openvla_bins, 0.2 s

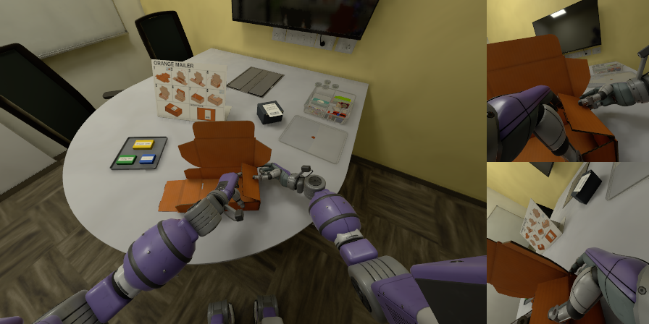R 46 41 646, -100 9 1, -4 -50 87, 47, tips 22 4 124, 15 88 126, 6 44 69, -10 41 61. L -3 97 592, 41 33 85, 0 93 -36, 72, tips 15 14 122, 12 -104 124, 6 -44 74, -10 -40 66. Base. Head -6 52. Camera 1362, 0 -62 -79

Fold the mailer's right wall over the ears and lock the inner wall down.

128 128 128 128 128 128 123 128 128 128 128 128 128 128 128 129 128 128 129 131 132 133 105 130 120 188 129 127 128 129 127 128 128 128 128 128 128 128 128 128 128 128 128
